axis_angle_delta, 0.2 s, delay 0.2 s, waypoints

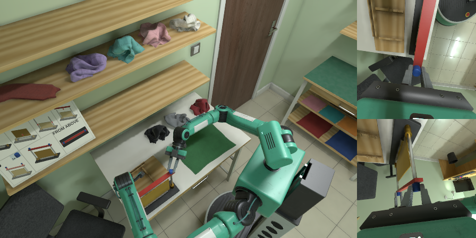R 481 230 237, -25 78 -57, -95 -30 0, 20. L 546 478 231, 1 0 -100, -96 28 -1, 21. Base. Camera 84 673 1405, 39 -50 -77, -80 -60 -1

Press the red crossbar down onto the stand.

right position: 0.0 -0.1 -0.5; rotation: -0.68 -0.73 0.01 0.3; gripper: 0.0
left position: 0.0 0.0 -0.4; rotation: 0.82 -0.45 0.37 0.8; gripper: 0.0
base: 0.0 0.0 0.0
